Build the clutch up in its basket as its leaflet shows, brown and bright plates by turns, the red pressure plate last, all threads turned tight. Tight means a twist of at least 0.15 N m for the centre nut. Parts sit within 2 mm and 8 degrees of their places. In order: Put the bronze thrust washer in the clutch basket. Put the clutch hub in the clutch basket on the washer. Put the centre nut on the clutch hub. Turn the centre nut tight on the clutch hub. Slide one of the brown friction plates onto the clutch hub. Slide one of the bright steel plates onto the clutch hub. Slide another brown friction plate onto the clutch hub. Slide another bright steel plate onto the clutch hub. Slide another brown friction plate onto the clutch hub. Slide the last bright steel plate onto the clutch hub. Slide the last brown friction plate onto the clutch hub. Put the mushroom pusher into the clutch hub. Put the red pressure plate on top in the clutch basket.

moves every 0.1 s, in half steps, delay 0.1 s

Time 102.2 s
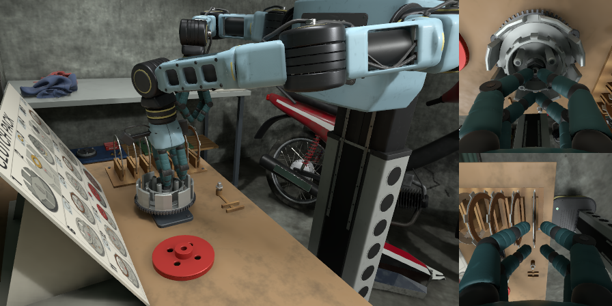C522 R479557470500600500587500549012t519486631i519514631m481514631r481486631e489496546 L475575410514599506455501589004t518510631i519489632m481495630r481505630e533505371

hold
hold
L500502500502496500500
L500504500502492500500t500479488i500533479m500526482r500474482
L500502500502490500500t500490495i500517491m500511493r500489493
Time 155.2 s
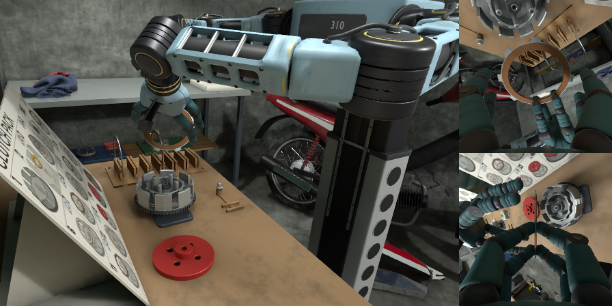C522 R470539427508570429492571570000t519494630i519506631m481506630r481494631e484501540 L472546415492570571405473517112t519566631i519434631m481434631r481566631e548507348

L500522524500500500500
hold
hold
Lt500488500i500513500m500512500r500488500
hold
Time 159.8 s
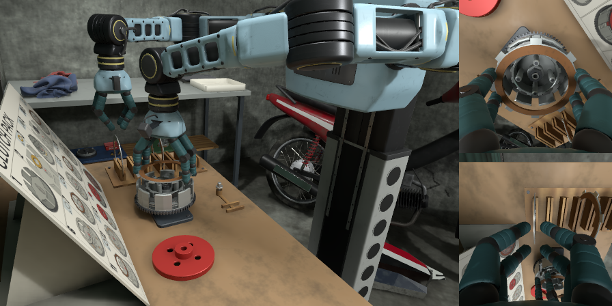C522 R433557445500600500587500550011t519486631i519514631m481514631r481486631e471500511 L471570408500600500404500527099t518558633i519443632m481443633r481557632e534496368

hold
hold
R504498499
R504508499 L504502499
R504528499500502500500 L504508499498500500500
R504546499 L504516499
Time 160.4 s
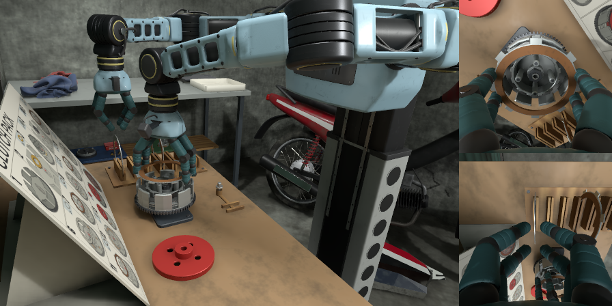C522 R433557444500600500587500550011t519486631i519514631m481514631r481486631e471500511 L471570408500600500404500527099t518558633i519443632m481443633r481557632e534497368

R504554499 L504520499
R504546501t500504500i500495500m500496500r500505500 L504518499
L504512499
R504514501t500504500m500496500r500505500
Rt500504500i500495500m500496500r500505500
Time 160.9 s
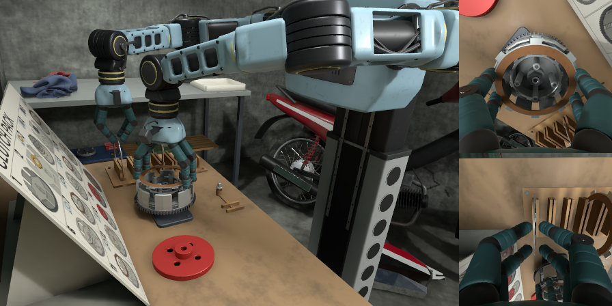C522 R433566445500600500587499549003t519490631i519510631m481511631r481490631e471503511 L471574408500600499404500527099t518558633i519443632m481443633r481557632e534498369

Rt500504500i500495500m500496500r500505500
Rt500504500i500495500m500496500r500505500
Rt500499500i500501500m500496500r500500499 Lt500494501i500510502m500509502r500490502
Rt500508496i500486493m500487494r500514493 Lt500499500i500499500m500499500r500499500
Rt500517490i500473483m500475484r500526483 Lt500502500i500498500m500498500r500502500
Rt500523486i500466475m500468476r500535475 Lt500503500i500497500m500497500r500504500
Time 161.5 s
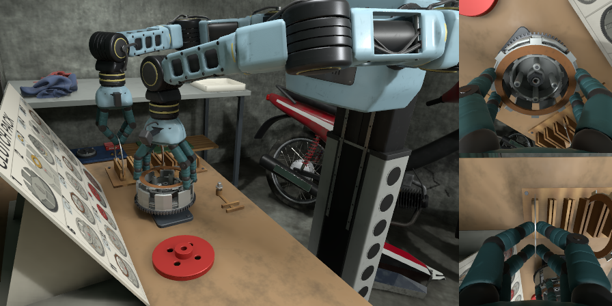C522 R434566445500600500587500549000t519494630i519506631m481506631r481494631e472503511 L471574408500600499404500527103t519559632i519440632m481440632r481559632e534498369

hold
Rt500521487r500533476
hold
Lt500502500i500498500m500498500r500502500
Lt500503499i500497499m500497499r500503499
Lt500503499i500497499m500497499r500503499
Lt500503499i500497499m500497499
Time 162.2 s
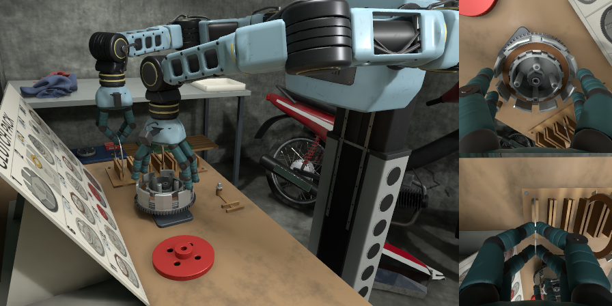C522 R434566445500600500587500549000t519494629i519506630m481506630r481494630e472503511 L471574408500600499404500527112t519565631i519435631m481435631r481565631e534498369

hold
L502480500504500501500
L504450499514500502500r500501500
R502476498 L506424499529500504500
R502440498 L508414497543500506500
R508404489 L508414497555500506500
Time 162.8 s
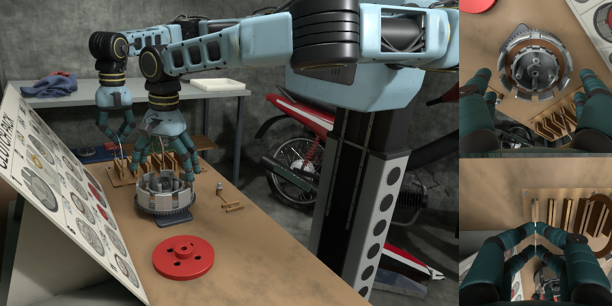C522 R433562444500600500587500549000t519494629i519506630m481506630r481494630e471503511 L472564409498599514404494527112t519566631i519434631m481434631r481566631e537496363

R517386475 L509416495564500507500
R531388453498498500500 L509418495566500506500
R547404432496494503500 L507420495568500508500
R559424424491484505500 L507420495568500508500
R567446433483472509500e499482490 L507422495568500508500
